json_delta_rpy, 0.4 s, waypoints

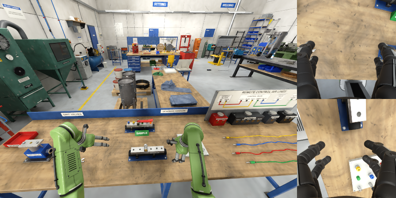R 465 -195 110, 20 13 -97, 98 -11 19, 81, tips 18 -52 147, 18 45 147, -18 45 147, -18 -45 147. L 511 306 153, 38 -10 -92, 9 -99 15, 126, tips 18 74 147, 18 -74 147, -18 -74 147, -18 74 147. Base. Camera 122 -4 733, 84 -5 -54, -6 -100 0

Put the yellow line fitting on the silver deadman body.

{"right": {"position": {"x": 16.9, "y": -17.4, "z": -3.4}, "rotation": {"roll": -7.7, "pitch": 0.9, "yaw": 32.5}, "grip": 0.40, "thumb": {"thumb_x": 0.0, "thumb_y": 14.4, "thumb_z": 0.1}, "index": {"index_x": 0.0, "index_y": -18.6, "index_z": 0.1}, "middle": {"middle_x": 0.0, "middle_y": -18.5, "middle_z": 0.1}, "ring": {"ring_x": 0.0, "ring_y": 19.0, "ring_z": 0.1}}, "left": {"position": {"x": 5.6, "y": 6.2, "z": 4.2}, "rotation": {"roll": 0.0, "pitch": -0.1, "yaw": 1.1}}, "base": {"forward": -0.1, "left": -0.1, "turn_left": 0.0}}
